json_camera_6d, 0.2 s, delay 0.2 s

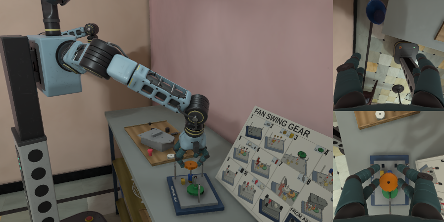R 78 163 921, -4 76 65, 99 -6 13, 34, tips 19 -25 131, 19 25 131, -19 27 131, -19 -27 131. L -425 -258 1629, 1 95 31, 57 25 -78, 112, tips 19 66 131, 19 -66 131, -19 -66 131, -19 66 131. Base. Camera 555, -1 -95 -31
{"right": {"position": [0.078, 0.163, 0.921], "rotation": [-0.137, -0.648, 0.749, 0.990, -0.059, 0.130], "gripper": 0.034, "thumb": [0.019, -0.025, 0.131], "index": [0.019, 0.025, 0.131], "middle": [-0.019, 0.027, 0.131], "ring": [-0.019, -0.027, 0.131]}, "left": {"position": [-0.425, -0.258, 1.629], "rotation": [0.819, -0.189, 0.541, 0.573, 0.247, -0.781], "gripper": 0.112, "thumb": [0.019, 0.066, 0.131], "index": [0.019, -0.066, 0.131], "middle": [-0.019, -0.066, 0.131], "ring": [-0.019, 0.066, 0.131]}, "base": [0.000, 0.000, 0.000]}

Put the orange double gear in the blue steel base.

{"right": {"position": [0.086, 0.181, 0.909], "rotation": [-0.128, -0.642, 0.756, 0.991, -0.052, 0.124], "gripper": 0.034, "thumb": [0.019, -0.025, 0.131], "index": [0.019, 0.026, 0.131], "middle": [-0.019, 0.012, 0.127], "ring": [-0.019, -0.013, 0.128]}, "left": {"position": [-0.425, -0.258, 1.629], "rotation": [0.819, -0.189, 0.541, 0.573, 0.247, -0.781], "gripper": 0.112, "thumb": [0.019, 0.066, 0.131], "index": [0.019, -0.066, 0.131], "middle": [-0.019, -0.066, 0.131], "ring": [-0.019, 0.066, 0.131]}, "base": [0.000, 0.000, 0.000]}
